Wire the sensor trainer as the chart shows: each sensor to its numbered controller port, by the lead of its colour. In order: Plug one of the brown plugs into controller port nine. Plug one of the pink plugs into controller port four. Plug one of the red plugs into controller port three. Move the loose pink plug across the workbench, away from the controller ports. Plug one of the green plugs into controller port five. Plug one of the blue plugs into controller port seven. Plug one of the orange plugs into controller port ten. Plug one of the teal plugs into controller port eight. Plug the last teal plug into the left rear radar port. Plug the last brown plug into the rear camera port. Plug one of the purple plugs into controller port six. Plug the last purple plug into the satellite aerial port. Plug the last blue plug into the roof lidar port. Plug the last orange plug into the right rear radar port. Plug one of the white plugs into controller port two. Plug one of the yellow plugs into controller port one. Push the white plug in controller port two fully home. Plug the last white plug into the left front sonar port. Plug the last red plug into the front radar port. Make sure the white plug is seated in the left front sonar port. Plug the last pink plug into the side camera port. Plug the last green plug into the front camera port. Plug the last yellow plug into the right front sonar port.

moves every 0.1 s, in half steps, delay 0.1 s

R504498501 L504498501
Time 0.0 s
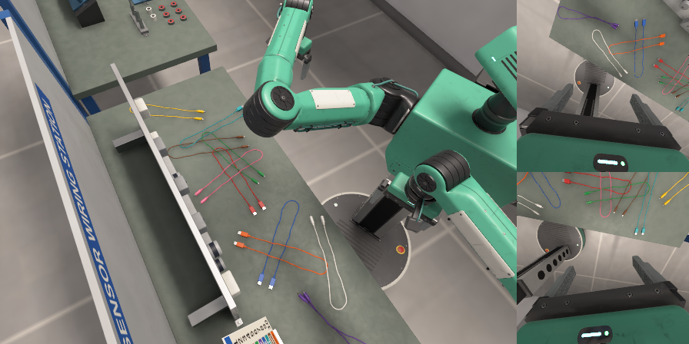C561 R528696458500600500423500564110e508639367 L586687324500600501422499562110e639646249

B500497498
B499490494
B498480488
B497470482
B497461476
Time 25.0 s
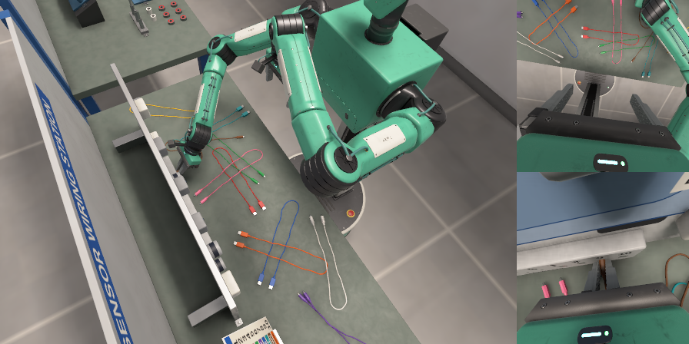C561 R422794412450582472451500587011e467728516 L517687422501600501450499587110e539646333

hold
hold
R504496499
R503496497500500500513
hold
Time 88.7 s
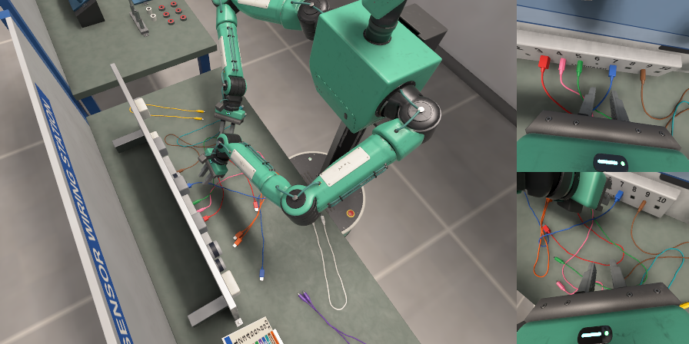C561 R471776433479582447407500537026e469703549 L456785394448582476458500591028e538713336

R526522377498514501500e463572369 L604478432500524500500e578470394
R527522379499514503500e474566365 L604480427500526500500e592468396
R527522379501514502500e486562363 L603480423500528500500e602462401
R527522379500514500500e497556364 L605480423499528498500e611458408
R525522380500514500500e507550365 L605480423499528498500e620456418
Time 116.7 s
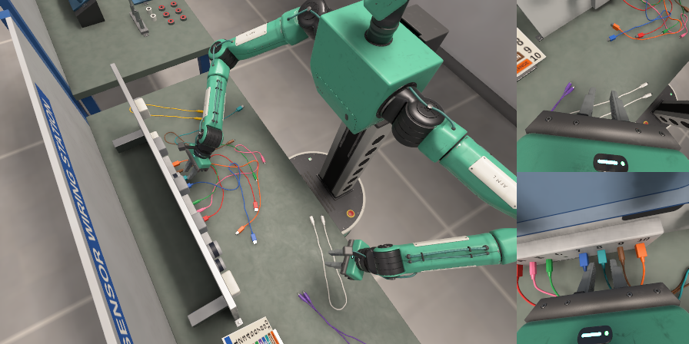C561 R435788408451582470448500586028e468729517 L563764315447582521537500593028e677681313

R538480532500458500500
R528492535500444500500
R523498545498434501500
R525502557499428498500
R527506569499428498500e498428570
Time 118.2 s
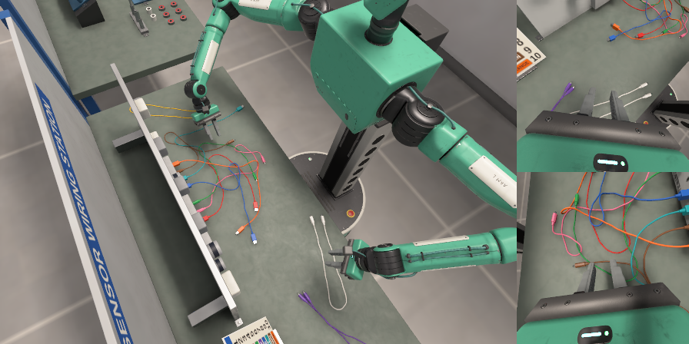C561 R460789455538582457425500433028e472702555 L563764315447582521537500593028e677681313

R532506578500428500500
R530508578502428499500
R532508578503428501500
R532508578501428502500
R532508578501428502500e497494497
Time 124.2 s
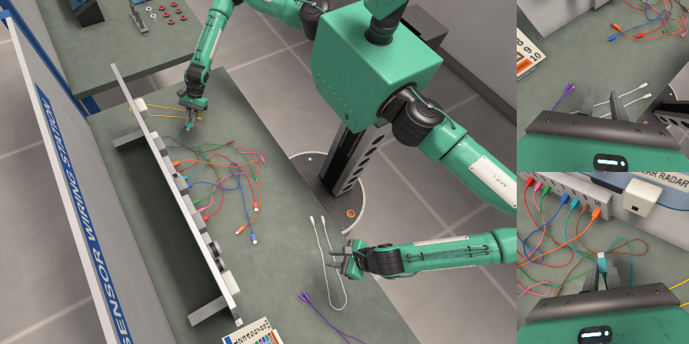C561 R431778458474582449410500545016e478695564 L563764315447582521537500593028e676681312

R480494485498562501500e494538481
R477492482500564500500e487544468
R472496478500556500500e480540458
R465502476501544502500
R458506474501530502500
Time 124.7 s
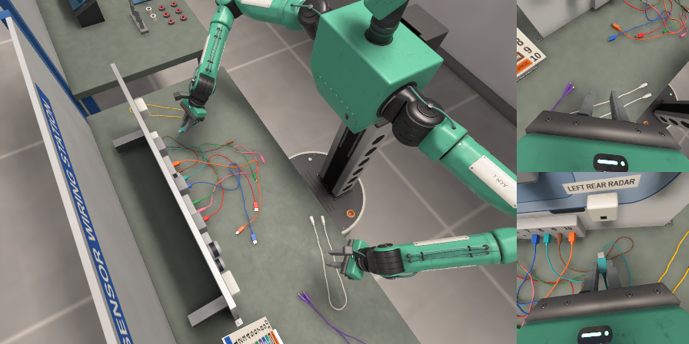C561 R424778452452581468445500583016e474705555 L563764315447582521537500593028e676681312

R456508475500516500500
R458506476
R466504482
R479502488
R487498494
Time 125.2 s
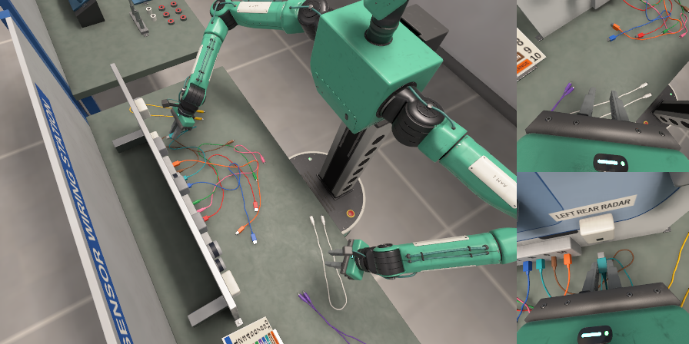C561 R413780446450582472451500587016e470709546 L563764315447582521537500593028e677681313

hold
hold
hold
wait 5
R493498498
R484498495
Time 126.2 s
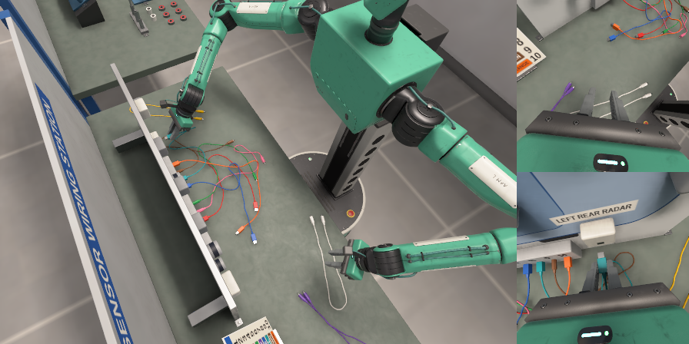C561 R413780446450581471451500587016e469709545 L563764315447582521537500593028e677681312

R478496492
R480496492
R485498492
R489498493e491496486
R492500496
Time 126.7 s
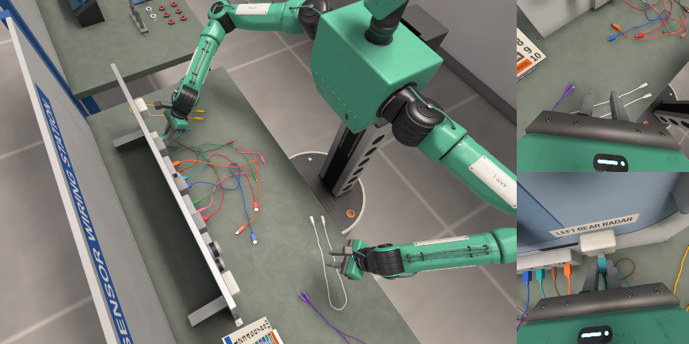C561 R408779444450582472451500587016e467709542 L563764315447582521537500593028e676681312

hold
hold
hold
R490500495
R482500491
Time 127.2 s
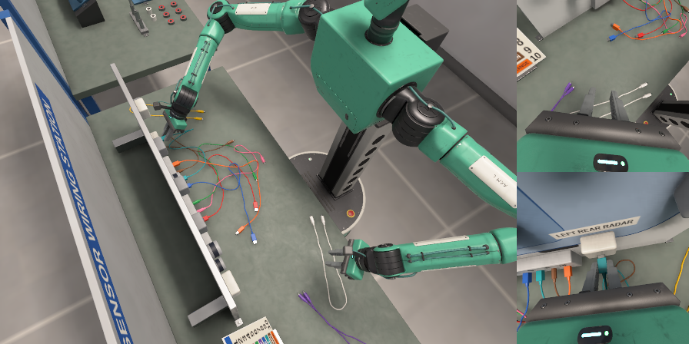C561 R407779443450582472451500587016e467709541 L563764315447582521537500593028e676681312

R477500489
R477500489
hold
hold
R482500491
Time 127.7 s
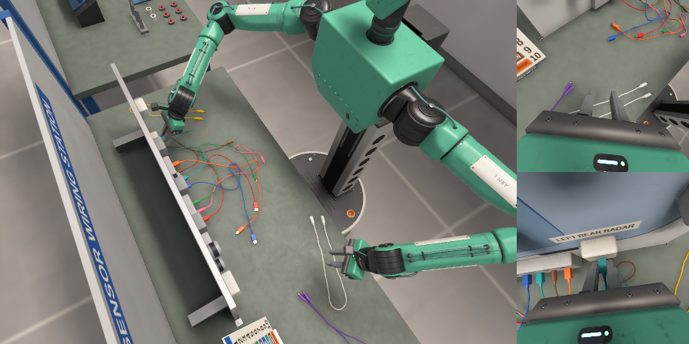C561 R406779443451583472451500587016e466709540 L563764315447582521537500593028e676681312

hold
R483500493
R492500496
R501500502
R503500501
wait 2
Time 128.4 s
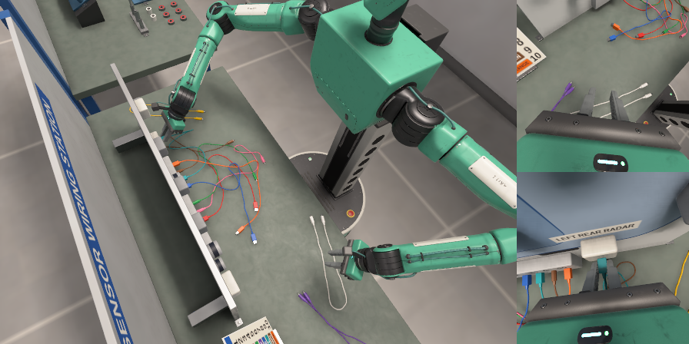C561 R406779443450582472451500587016e467709541 L563764315447582521537500593028e676681312

R500500500
R497500499498500501512
hold
hold
hold
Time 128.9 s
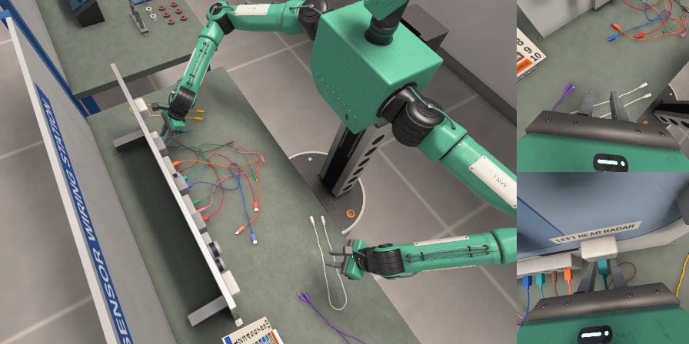C561 R405779442449581471451500587028e467710541 L563764315447582521537500593028e677681313

R503496503
R508490506
R513484508
R528474516
R545468527502496499500
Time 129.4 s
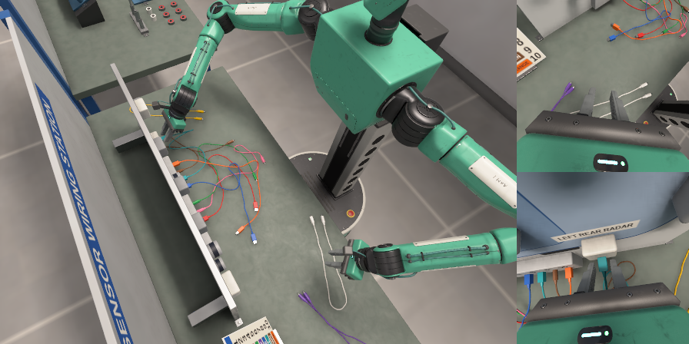C561 R409776444449581471451500587028e468708544 L563764315447582521537500593028e677681313

R563472532502486499500
R574482532500476500500e525472555
R580500526501460497500e526472552
R582516519501446497500e523472543
R580528513501436497500e520478535
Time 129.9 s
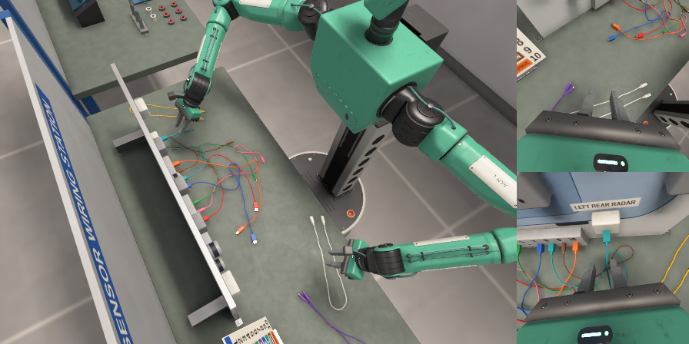C561 R429774451461582459427500569028e475701558 L563764315447582521537500593028e676681312

R577534510503432497497e515484527
R579538509503430497500e506486513
R580536507504430499500
R578536508504430499500
R579536509504430499500
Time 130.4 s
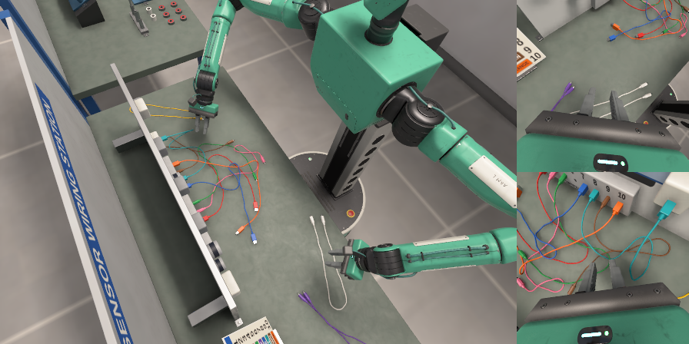C561 R448783453491584447401499517025e477697562 L563764315447582521537500593028e676681312

R578536508502428499500
R577536508504428501500
R568530507504430501500
R557524506503430501500
R537516504503428503500e476514460
